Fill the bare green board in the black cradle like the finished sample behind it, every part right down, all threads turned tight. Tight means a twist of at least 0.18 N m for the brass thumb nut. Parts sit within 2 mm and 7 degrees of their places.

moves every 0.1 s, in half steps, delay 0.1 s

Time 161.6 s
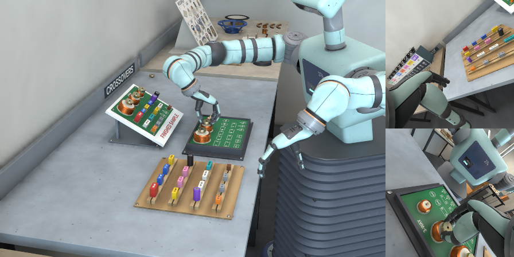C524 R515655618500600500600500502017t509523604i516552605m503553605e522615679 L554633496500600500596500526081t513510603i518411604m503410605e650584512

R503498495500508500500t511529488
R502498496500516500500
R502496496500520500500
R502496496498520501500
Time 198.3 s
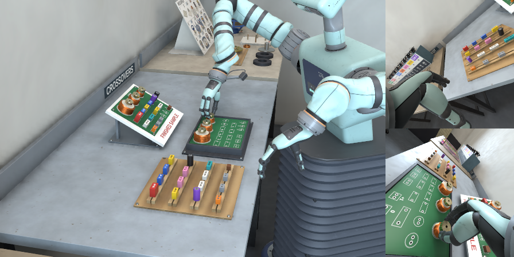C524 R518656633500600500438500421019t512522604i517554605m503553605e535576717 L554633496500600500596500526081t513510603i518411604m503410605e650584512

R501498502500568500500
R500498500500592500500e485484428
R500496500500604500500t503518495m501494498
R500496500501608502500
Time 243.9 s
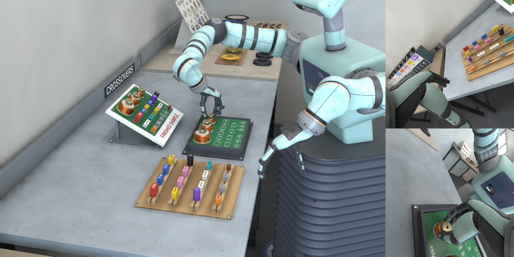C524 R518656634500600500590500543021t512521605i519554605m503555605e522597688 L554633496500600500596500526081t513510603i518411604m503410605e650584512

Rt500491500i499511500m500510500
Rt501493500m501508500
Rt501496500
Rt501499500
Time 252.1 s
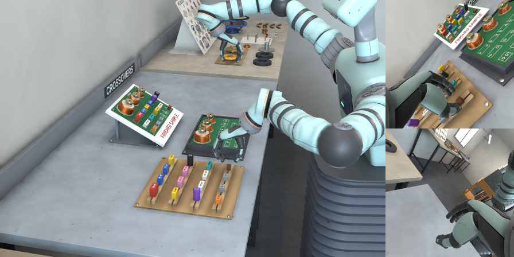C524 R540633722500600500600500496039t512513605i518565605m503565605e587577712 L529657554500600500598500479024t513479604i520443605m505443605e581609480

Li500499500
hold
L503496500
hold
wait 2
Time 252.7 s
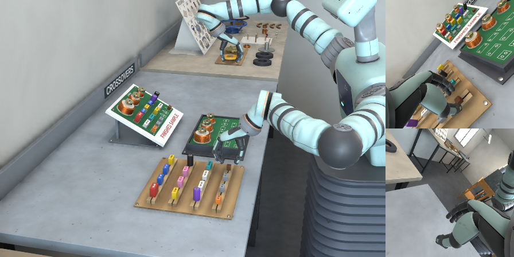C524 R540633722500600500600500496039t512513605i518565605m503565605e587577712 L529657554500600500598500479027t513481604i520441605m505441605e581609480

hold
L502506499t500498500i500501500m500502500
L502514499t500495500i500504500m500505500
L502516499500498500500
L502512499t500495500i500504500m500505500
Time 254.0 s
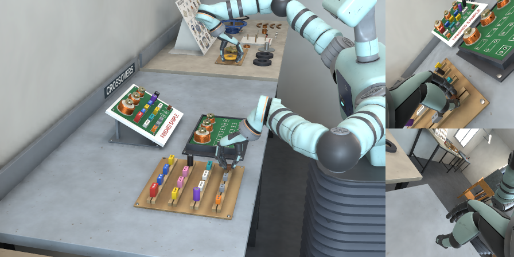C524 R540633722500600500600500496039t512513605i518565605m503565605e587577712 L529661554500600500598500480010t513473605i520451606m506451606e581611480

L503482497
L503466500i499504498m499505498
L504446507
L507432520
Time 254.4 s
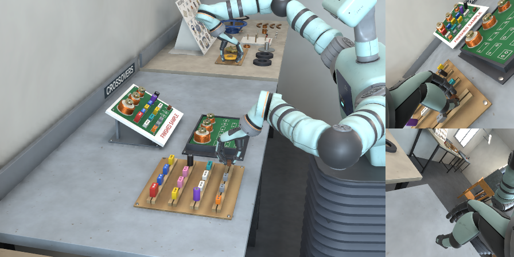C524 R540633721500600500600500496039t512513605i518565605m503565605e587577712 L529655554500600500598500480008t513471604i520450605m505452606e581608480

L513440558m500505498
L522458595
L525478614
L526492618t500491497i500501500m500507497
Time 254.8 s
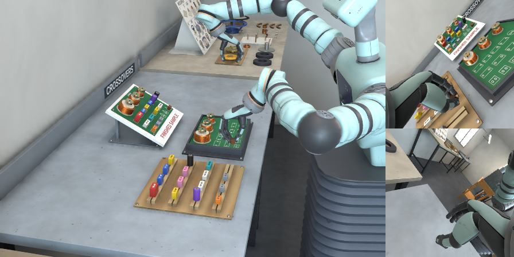C524 R540633721500600500600500496039t512513605i518565605m503565605e587577712 L532646569500600499598500480006t513470604i519453604m505451606e572605488

L528496617t500490497
L528496617i500502500
L529496615503502500500m499508496
L529496615
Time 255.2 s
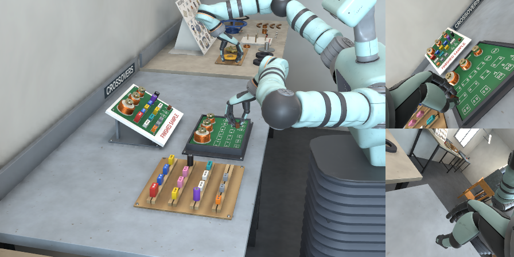C524 R540633722500600500600500496039t512513605i518565605m503565605e587577712 L538645598500600499598500479005t514469604i520453605m506451606e553600519

L527498615
L525500614
L526506608
L524514594e501514598
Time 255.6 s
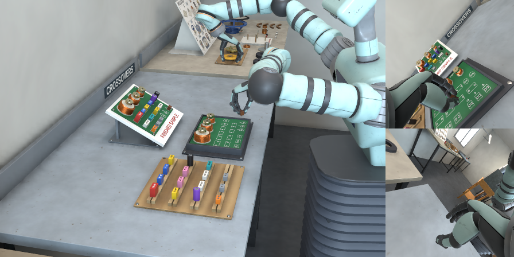C524 R540633722500600500600500496039t512513605i518565605m503565605e587577712 L544646624500600499598499479004t514469604i520453605m505452605e550597546

L516530563e500534567
L509544532e499544535
L504540510
L503528500
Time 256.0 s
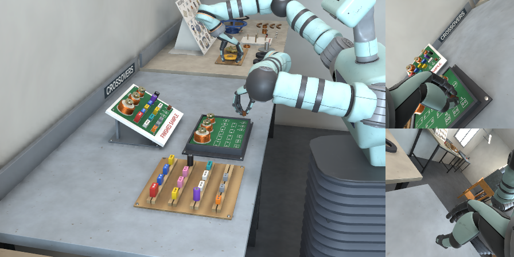C524 R539633722500600500600500496039t512513605i518565605m503565605e587577712 L546655633500600500598500479004t514469604i520453605m505452605e550603556

L503514497t498491497
L502502499
hold
hold
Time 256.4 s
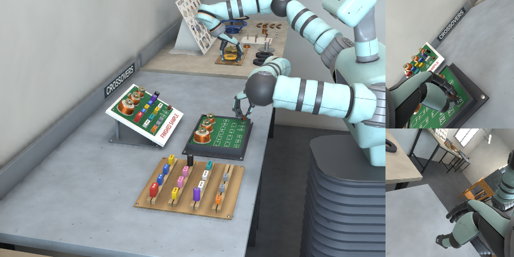C524 R540633722500600500600500496039t512513605i518565605m503565605e587577712 L546657633500600500598500479004t514469604i520453605m505452605e550605556

hold
hold
L502496496
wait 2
Lt497491497
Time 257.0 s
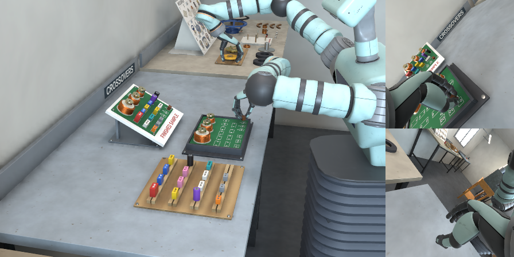C524 R540633722500600500600500496039t512513605i518565605m503565605e587577712 L546657633500600500598500479004t514469604i520453605m505452605e550605556

hold
L503496497
hold
hold
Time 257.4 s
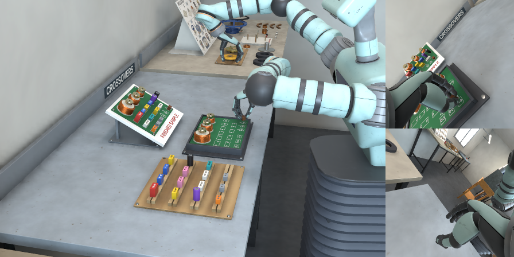C524 R540633722500600500600500496039t512513605i518565605m503565605e587577712 L546657633500600500598500479004t513469604i520454605m505452605e550605556

hold
hold
hold
L503496497500512500500
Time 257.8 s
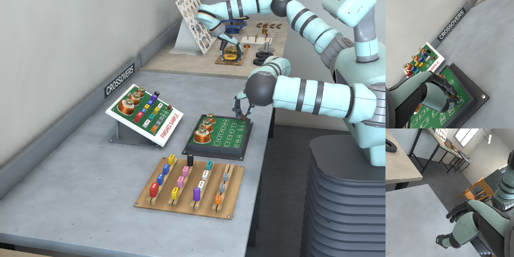C524 R540633722500600500600500496039t512513605i518565605m503565605e587577712 L546657633500600500598500479004t513469604i520454605m505452605e550605556

L503496497501524502500
L503498497501528502500
L504498499500530500500
L504496499500530500500
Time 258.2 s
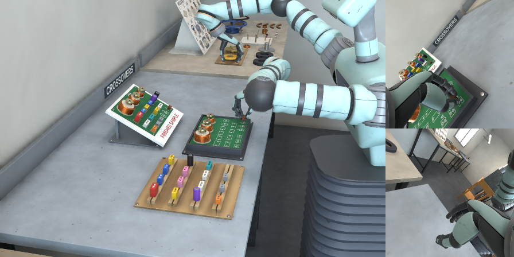C524 R540633722500600500600500496039t512513605i518565605m503565605e587577712 L546657633500600500594500465004t513469604i520454605m505451605e549608552

L503498497500528500500
L504498499500528500500
L504496499501526502500
L502496499501516502500
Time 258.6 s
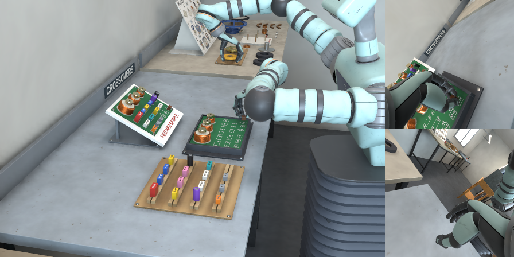C524 R540633722500600500600500496039t512513605i518565605m503565605e587577712 L547657633500600500584500445004t513469604i520454605m505451605e549613547

L502498499
hold
hold
hold
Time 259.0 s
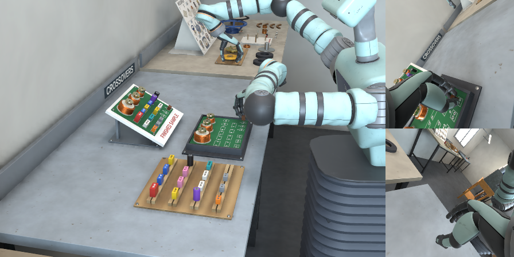C524 R540633722500600500600500496039t512513605i518565605m503565605e587577712 L547657633499600501580501440004t513469604i520454605m505451605e548614546

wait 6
L503498497
L503500497
L503504497501500502500
L503508497
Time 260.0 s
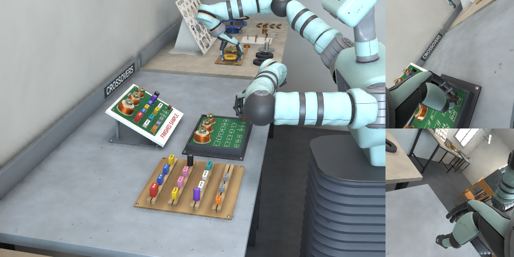C524 R540633722500600500600500496039t512513605i518565605m503565605e587577712 L547657633499600501580501440004t513469604i520454605m505451605e549615546

L502510499
L502508499
hold
L503498497
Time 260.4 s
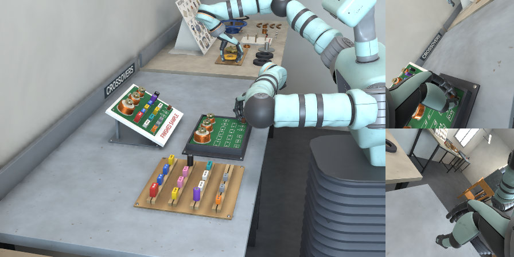C524 R540633722500600500600500496039t512513605i518565605m503565605e587577712 L547660633499600501580502440004t513469604i520454605m505451605e549617546

hold
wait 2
Lt499496499i500500499m500504498
L502496499t500499500i500501500m500501500
Lt500501500i500499500m500499500
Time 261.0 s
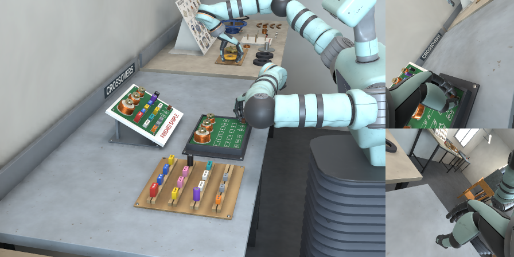C524 R540633722500600500600500496039t512513605i518565605m503565605e587577712 L547660633499600501580502440005t513469604i520454604m505451606e549617546

Lt500502500i500498501m500498500
Lt500503500i500497500m500498500
L503494497t500504500i500496500m500498500
L503482497t500511500i500490500m500491499
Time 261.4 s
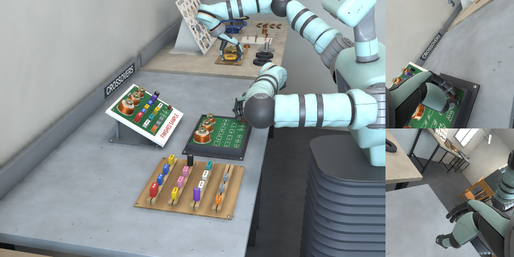C524 R540633722500600500600500496039t512513605i518565605m503565605e587577712 L547659633499600501580502440009t513471604i520451605m505448606e549616546

L502470493t500513500m500492499
L495464467500498500500t500508500i500492500
L487464434500496500500t500502500i500496500m500498500e500486439
L482474404500492500500e506494410
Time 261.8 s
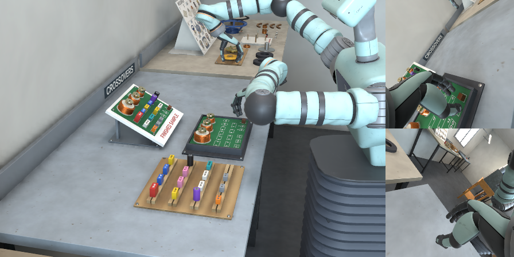C524 R540633722500600500600500496039t512513605i518565605m503565605e587577712 L546654629499600501580502441028t513482604i520442605m505441605e548613543

L476488385499486498500
L475494378499482498500
L476496375499480498500
L476496375499480498500
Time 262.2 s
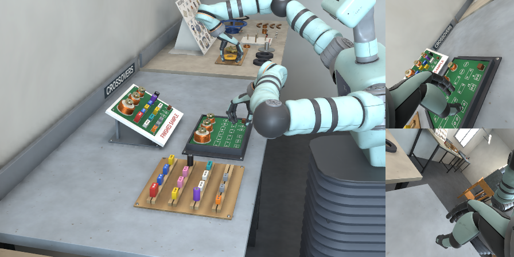C524 R540633722500600500600500496039t512513605i518565605m503565605e587577712 L540651604499600501586502449027t513480604i520441605m505441605e552611520

L476498375499480498500
L474498376499478498500
L474498376497478500500
L476498375497478500500
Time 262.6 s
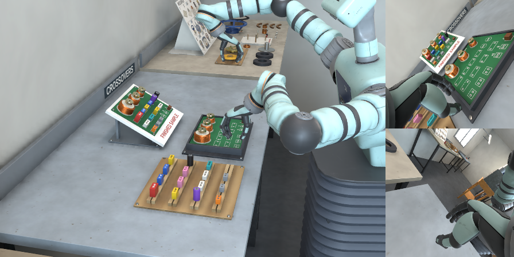C524 R540633722500600500600500496039t512513605i518565605m503565605e587577712 L533651574500600501594501465027t513480604i520441605m505441605e568609491

L475498378499480498500
L476500385499484498500
L479502391498486501500
L482508410498492501500
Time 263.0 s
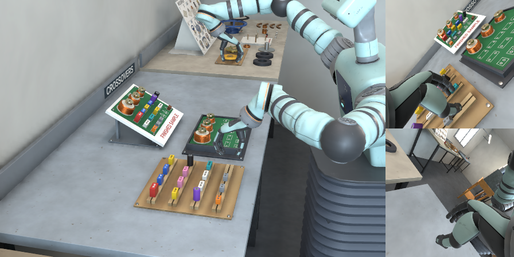C524 R540633722500600500600500496039t512513605i518565605m503565605e587577712 L529652551500600501597500476027t513480604i520441605m505441605e582605480

L486514432
L494520463
L499522487
L502512499
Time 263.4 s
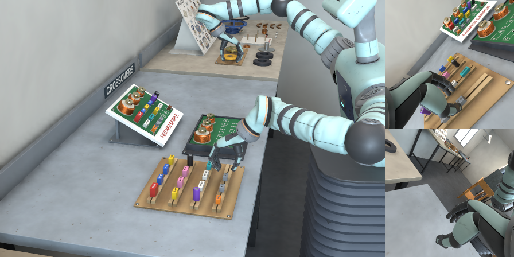C524 R540633721500600500600500496039t512513605i518565605m503565605e587577712 L526656539500600500598500478027t513480604i520441605m505441605e593603474

L501502502
hold
hold
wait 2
L503498500
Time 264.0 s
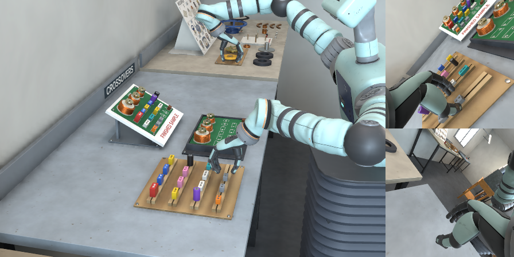C524 R540633722500600500600500496039t512513605i518565605m503565605e587577712 L526657539500600500598500479027t513480604i520441605m505441605e593604474

L504498502
hold
hold
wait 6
L502506499500498500500t500495500i500504500m500505500
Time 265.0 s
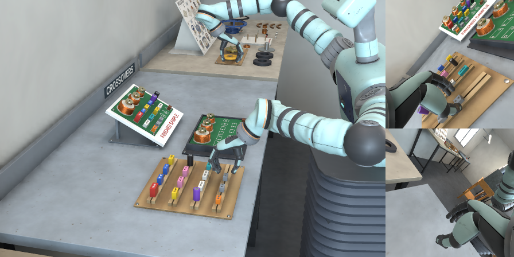C524 R540633722500600500600500496039t512513605i518565605m503565605e587577712 L526657539500600500598500479027t513480604i520441605m505441605e593604474

L502514499
L503516500m500505500
L503512500t500496500i500504500m500505500
L502506499i500504500m500505500
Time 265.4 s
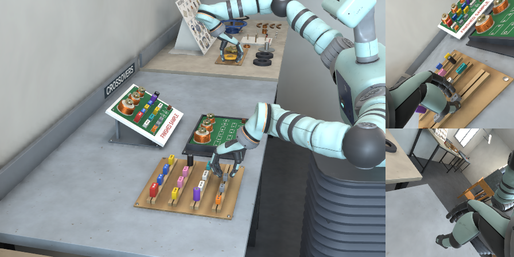C524 R540633722500600500600500496039t512513605i518565605m503565605e587577712 L526660539500600500598500479018t513476604i520445605m505446605e592606474

Lt499497500m500505500
Lt499497500i500504500m500505500
L501496502t500497500i500504500m500505500
Lt500496500i500504500m500500499
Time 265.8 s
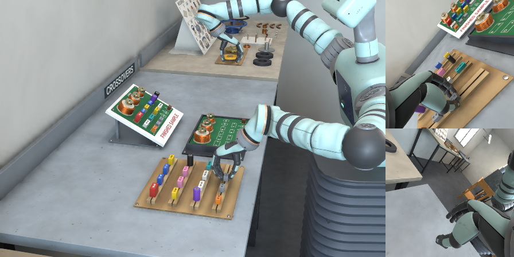C524 R540633722500600500600500496039t512513605i518565605m503565605e587577712 L526661539500600500598500479011t513473604i520449605m505451606e592606474

Lt500501500i500504500m500500499
Lt500497499i500501500m500503499
L503496500t501493498i499502499m500506499
L503484500t501488496i499503498m500507498
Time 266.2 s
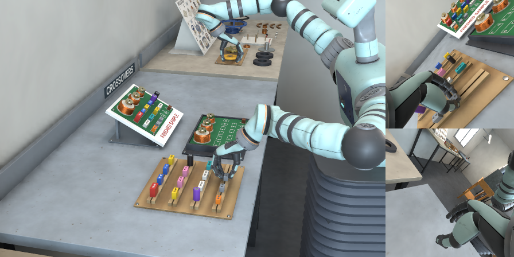C524 R540633722500600500600500496039t512513605i518565605m503565605e587577712 L526661540500600500598500479009t513473604i520451605m505452606e592606474

L503466500
L505444506i499505498m499506497
L507430520m499507497
L513440558
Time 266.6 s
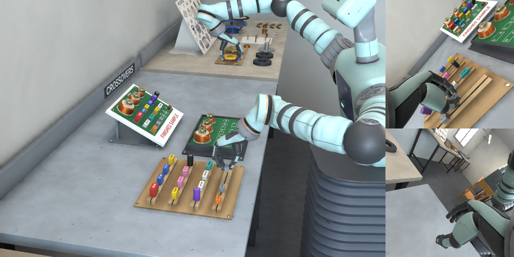C524 R540633721500600500600500496039t512513605i518565605m503565605e587577712 L526650542500600500598500479008t513472604i520451605m505452606e592602475

L521460593
L524478612
L526490618
L528496617
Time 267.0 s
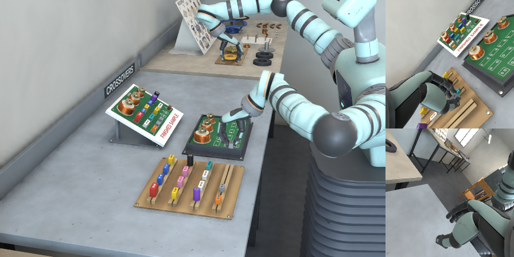C524 R539633722500600500600500496039t512513605i518565605m503565605e587577712 L530645561500600500598500479008t513472604i520451605m505452606e578604483

L528496617
L528496617
L529500615
L528506608
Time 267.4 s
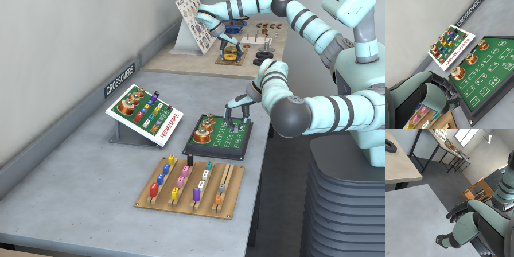C524 R540633722500600500600500496039t512513605i518565605m503565605e587577712 L536645587500600499598500479008t513472604i520451605m505452606e559603504

L522516595
L516532563
L511544533503502500500
L506540510
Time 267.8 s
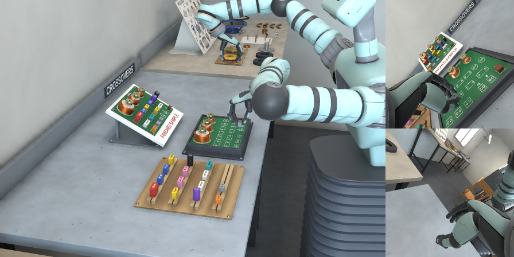C524 R540633722500600500600500496039t512513605i518565605m503565605e587577712 L540651605500600499598500479008t513472604i520451605m505452606e551602526

L504528499
L503514497
L502502499500500500500
hold
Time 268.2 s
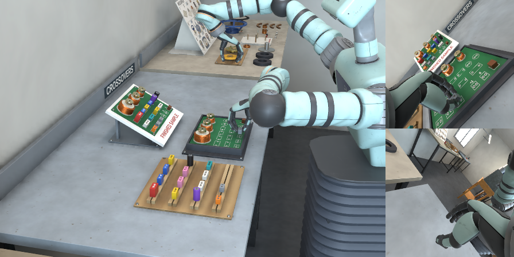C524 R540633722500600500600500496039t512513605i518565605m503565605e587577712 L540657606500600500598500479008t513472604i520451605m505452606e550607527

hold
hold
hold
L502496496
L502496496
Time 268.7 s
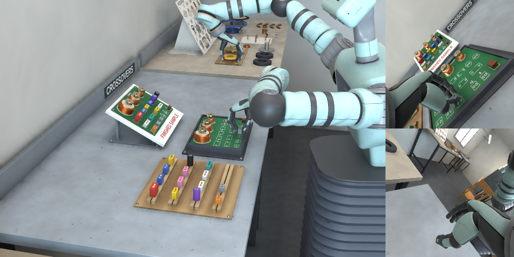C524 R540633722500600500600500496039t512513605i518565605m503565605e587577712 L540657606500600500598500479008t513472604i520451605m505452606e550607527

hold
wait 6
L502498496498508501500t499489497i500504499
L503500495497516500500
L502500496499512498500
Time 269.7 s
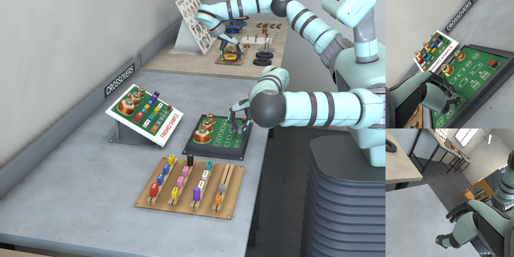C524 R540633722500600500600500496039t512513605i518565605m503565605e587577712 L540657605500600499597500477008t513472604i520451605m505452606e550608526

L502500499
L502502499
L503506497
L503508497
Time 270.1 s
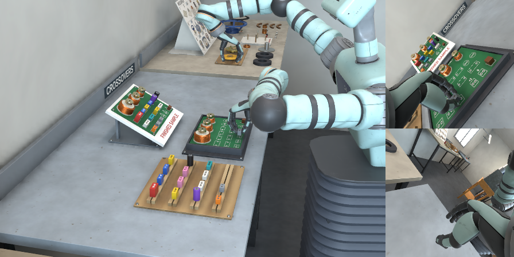C524 R540633722500600500600500496039t512513605i518565605m503565605e587577712 L540658605501600499596499471008t512472604i520451605m505452606e550609525

L502508499
hold
hold
L503498497
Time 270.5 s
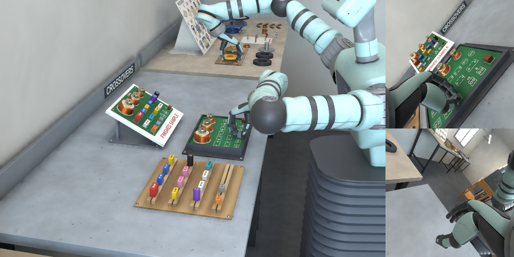C524 R540633722500600500600500496039t512513605i518565605m503565605e587577712 L540660605501600499596499471008t512472604i520451605m505452606e550611525

hold
hold
Lt501492498i499503499m500505498
L503496497t500497499i500501499m500502499
Lt500501500i500499500m500499500
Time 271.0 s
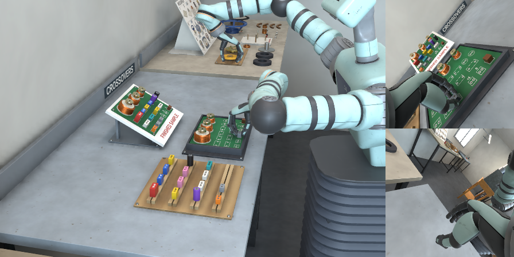C524 R540633722500600500600500496039t512513605i518565605m503565605e587577712 L540660605501600499596499471008t512472604i520451605m505452606e550611525

Lt500501500i500499500m500499500
Lt500502500i500498500m500498500
L502494499t500503500i500498500m500498500
L502482499t500507500i500494500m500493499
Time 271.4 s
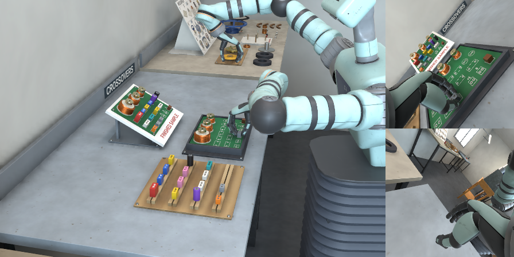C524 R540633722500600500600500496039t512513605i518565605m503565605e587577712 L540659605501600499596499471011t512473604i520449605m506450606e550611525

L502470493t500508500i500493500m500490499
L497466466t500506500i500494500m500492499
L489466435t500503500m500496500
L481476405501498502500
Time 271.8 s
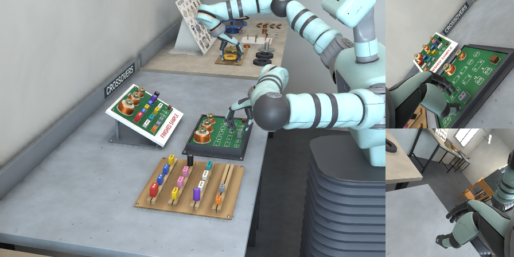C524 R540633722500600500600500496039t512513605i518565605m503565605e587577712 L539654600500600499596499471026t512480604i520442605m506441605e551607522

L478488384500496500500
L478494378500496500500e567514388
L477496379500496500500
L477498379500496500500
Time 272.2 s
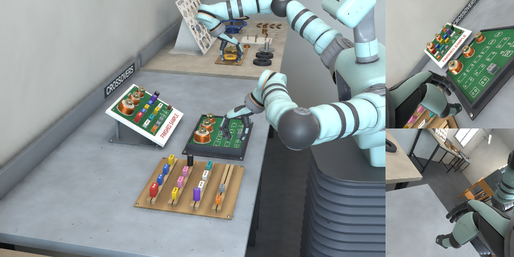C524 R540633722500600500600500496039t512513605i518565605m503565605e587577712 L534652576500600500596500474027t512481604i520442605m506441605e563607498

L475498378500496500500
L475498378498494501500
L475498381498494501500
L478498387500496500500
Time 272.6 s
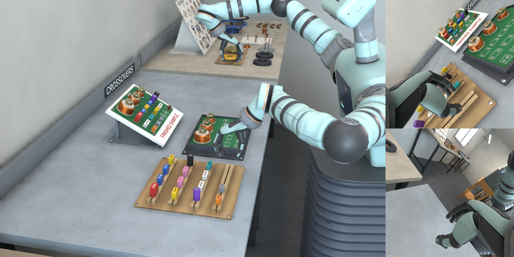C524 R540633722500600500600500496039t512513605i518565605m503565605e587577712 L527652546500600500597500478027t512481604i520442605m506441605e588604476

L479502394
L483508411500498500500
L487514434
L494520463
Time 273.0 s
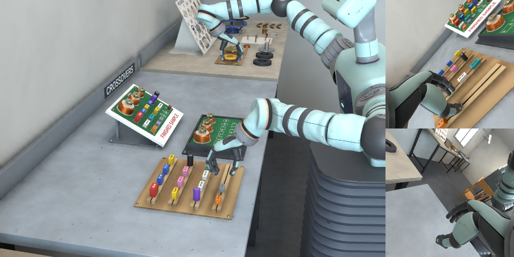C524 R540633721500600500600500496039t512513605i518565605m503565605e587577712 L524653528500600501598500479027t512481604i520442605m506441605e599600472

L499522487
L502514499
hold
hold
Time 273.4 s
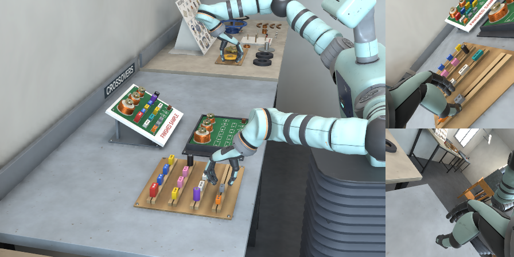C524 R540633721500600500600500496039t512513605i518565605m503565605e587577712 L523657525500600500598500479027t512481604i520442605m506441605e601600471

hold
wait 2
L503496503
hold
hold
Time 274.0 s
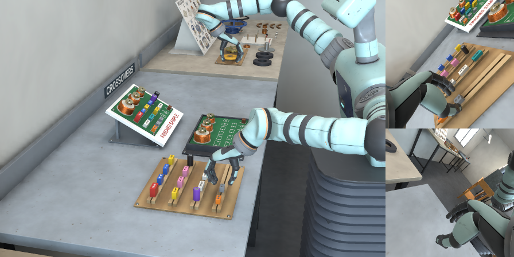C524 R540633721500600500600500496039t512513605i518565605m503565605e587577712 L523657525500600500598500479027t512481604i520442605m506441605e601600471

L501498502
hold
hold
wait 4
L503504500t500498500i500501500m500503500
